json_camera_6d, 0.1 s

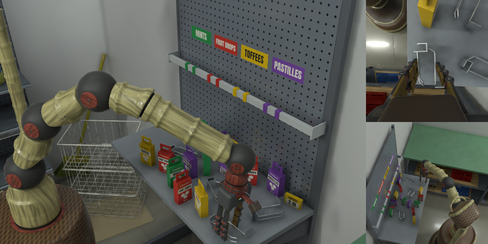R 138 319 1185, -4 80 59, 78 -35 53, 47. Base. Camera 924, -4 -86 -51
{"arm": {"position": [0.138, 0.319, 1.185], "rotation": [-0.629, -0.483, 0.609, 0.776, -0.349, 0.525], "gripper": 0.047}, "base": [0.000, 0.000, 0.000]}

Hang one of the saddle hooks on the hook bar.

{"arm": {"position": [0.139, 0.287, 1.180], "rotation": [-0.587, -0.456, 0.669, 0.809, -0.356, 0.467], "gripper": 0.037}, "base": [0.000, 0.000, 0.000]}
